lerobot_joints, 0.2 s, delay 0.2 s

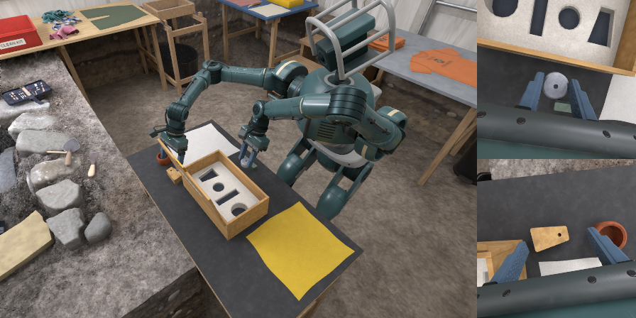R joints 95 51 -96 87 84 -70 29, 586 -290 76, 34 5 -94, 14 -99 0, 90. L joints 131 -5 -114 105 -75 60 -80, 378 -82 118, 35 -2 -94, -2 -100 1, 38. Torso joints 267. Base. Camera 837 462 837, -43 -56 -71, -79 62 0
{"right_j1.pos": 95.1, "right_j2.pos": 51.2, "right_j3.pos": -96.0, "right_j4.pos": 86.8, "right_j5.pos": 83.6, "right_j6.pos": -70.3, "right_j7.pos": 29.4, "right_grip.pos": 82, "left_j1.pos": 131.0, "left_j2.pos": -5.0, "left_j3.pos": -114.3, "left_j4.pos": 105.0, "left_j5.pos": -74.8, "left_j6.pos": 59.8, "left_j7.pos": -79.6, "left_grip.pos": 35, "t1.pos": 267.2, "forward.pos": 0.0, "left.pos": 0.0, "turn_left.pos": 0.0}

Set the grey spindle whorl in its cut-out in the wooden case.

{"right_j1.pos": 95.2, "right_j2.pos": 51.2, "right_j3.pos": -95.9, "right_j4.pos": 86.8, "right_j5.pos": 83.7, "right_j6.pos": -70.4, "right_j7.pos": 29.4, "right_grip.pos": 82, "left_j1.pos": 126.6, "left_j2.pos": -4.5, "left_j3.pos": -115.3, "left_j4.pos": 89.8, "left_j5.pos": -71.2, "left_j6.pos": 63.9, "left_j7.pos": -94.8, "left_grip.pos": 26, "t1.pos": 266.3, "forward.pos": -0.1, "left.pos": 0.0, "turn_left.pos": 0.0}
